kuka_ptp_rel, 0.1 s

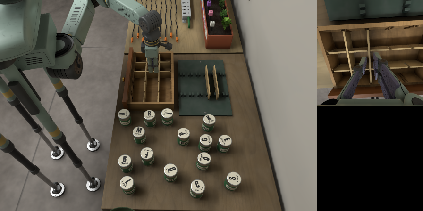R joints -73 105 77 128 70 90 -41, 588 34 82, 0 -1 -100, -27 -96 1, 18. Torso joints 562. Base. Camera 481 -780 930, 8 57 -82, 98 -19 -3

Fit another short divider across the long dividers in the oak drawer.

PTP_REL {A1 3.91, A2 -0.47, A3 0.71, A4 -3.87, A5 1.21, A6 1.04, A7 8.18}
GRIP(24.0)
